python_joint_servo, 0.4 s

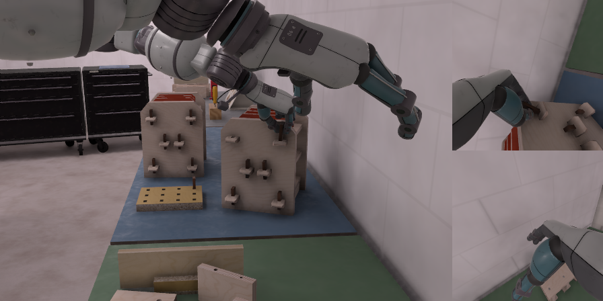R joints 117 61 -105 85 67 -40 97, 904 -434 455, 48 51 -72, 73 -69 0, 119, tips 21 -14 152, 34 129 154, 9 130 155. L joints 104 35 -104 76 39 -55 31, 953 275 275, 28 56 -78, -93 36 -7, 0, tips 21 -45 152, 25 -68 155, 9 -56 79. Torso joints 541. Base. Camera 704 -1005 565, 7 96 -26, 100 -7 -1
right.servo_j([2.049, 1.066, -1.833, 1.478, 1.162, -0.693, 1.685])
right.gripper.move(0.119)
right.move_thumb(0.021, -0.014, 0.152)
right.move_index(0.034, 0.129, 0.154)
right.move_middle(0.009, 0.130, 0.155)
left.servo_j([1.810, 0.618, -1.812, 1.327, 0.673, -0.966, 0.541])
left.gripper.move(0.000)
left.move_thumb(0.021, -0.045, 0.152)
left.move_index(0.025, -0.068, 0.155)
left.move_middle(0.009, -0.056, 0.079)
torso.move(0.541)
base.move(0.000, 0.000, 0.000)

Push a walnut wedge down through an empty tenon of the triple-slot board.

right.servo_j([2.046, 1.064, -1.834, 1.475, 1.162, -0.692, 1.685])
right.move_index(0.034, 0.130, 0.154)
left.servo_j([1.773, 0.681, -1.797, 1.417, 0.488, -0.922, 0.736])
left.move_thumb(0.026, -0.060, 0.147)
left.move_index(0.027, -0.052, 0.149)
